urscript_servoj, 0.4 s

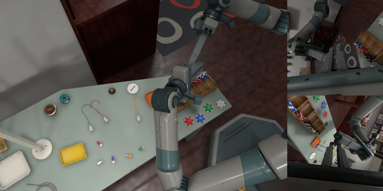R joints 66 -9 -52 73 101 -79 28, 509 308 187, -47 76 -45, -39 28 88, 13. L joints 10 59 14 124 -66 74 -99, 478 292 190, 29 -85 -44, -54 23 -81, 9. Torso joints 608. Camera 218 704 1007, 31 -19 -93, -53 -85 0
servoj([1.1490, -0.1489, -0.9018, 1.2670, 1.7696, -1.3789, 0.4932]) # right
rq_move(230) # right
servoj([0.1701, 1.0258, 0.2393, 2.1628, -1.1537, 1.2956, -1.7347]) # left
rq_move(238) # left
set_torso([0.608])

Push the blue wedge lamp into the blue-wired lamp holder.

servoj([1.1519, -0.1495, -0.9019, 1.2618, 1.7769, -1.3905, 0.4901]) # right
rq_move(255) # right
servoj([0.1656, 1.0262, 0.2408, 2.1806, -1.1634, 1.2842, -1.7169]) # left
rq_move(255) # left
